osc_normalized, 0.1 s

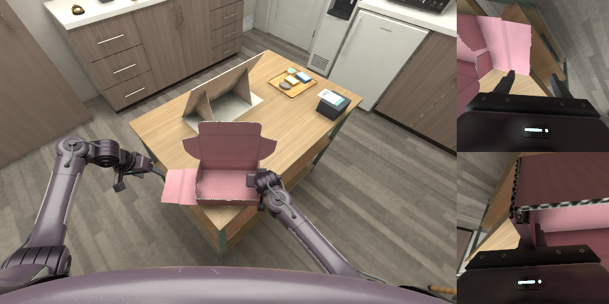R 520 -107 821, 53 0 -85, 0 100 0, 9. L 496 308 884, 20 -27 -94, 2 96 -28, 75. Base. Camera 124 4 1562, 58 1 -82, 3 -100 0

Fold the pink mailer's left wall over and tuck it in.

[0.000, 0.000, 0.000, 0.000, 0.000, 0.000, 1.00, -0.001, 0.044, -0.112, -0.020, 0.036, -0.008, -0.36, 0.000, 0.000, 0.000]
